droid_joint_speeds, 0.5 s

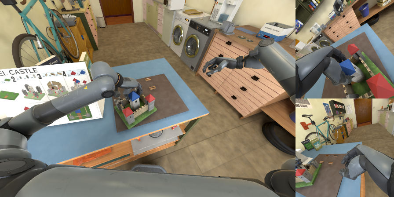R joints 50 69 -36 66 134 -71 -6, 635 -317 234, -28 74 -61, 93 35 1, 16, tips 17 30 123, 25 63 124, 6 63 125, -13 40 67. L joints 28 62 -33 136 59 -68 17, 482 106 163, 3 0 -100, -66 76 -2, 50, tips 16 -13 123, 27 -79 125, 6 -79 125, -14 -42 56. Torso joints 774. Base. Head 3 52. Camera 126 4 591, 62 4 -78, 6 -100 0

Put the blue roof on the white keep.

[0.00, 0.00, 0.00, 0.00, 0.00, 0.00, 0.00, 0.83, 0.000, 0.000, 0.000, 0.000, 0.000, 0.000, 0.000, 0.000, 0.000, 0.000, 0.000, 0.000, 0.06, 0.03, 0.08, 0.03, 0.11, -0.07, 0.02, 0.35, 0.000, 0.012, 0.000, 0.002, -0.010, 0.000, 0.000, -0.013, 0.000, 0.000, 0.005, 0.015, 0.000, 0.000, 0.000, 0.000, 0.00, 0.00]
